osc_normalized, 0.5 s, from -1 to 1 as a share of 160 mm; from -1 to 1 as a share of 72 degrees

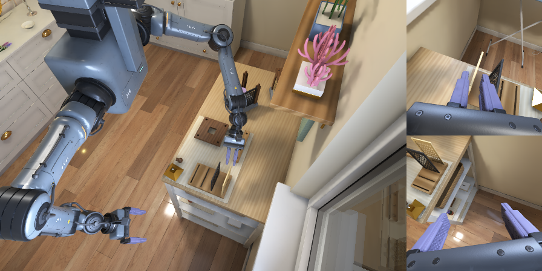R 212 -456 1062, 58 24 -77, 37 -93 -1, 94. L 502 -80 1001, 2 -77 -64, -100 -2 -1, 22. Base. Camera 507 -608 2045, -13 52 -84, 97 23 -2

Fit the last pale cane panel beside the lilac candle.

[0.000, 0.000, 0.000, 0.000, 0.000, 0.000, -1.00, -0.019, -0.223, -0.022, -0.001, 0.000, -0.144, 0.52, 0.000, 0.000, 0.000]
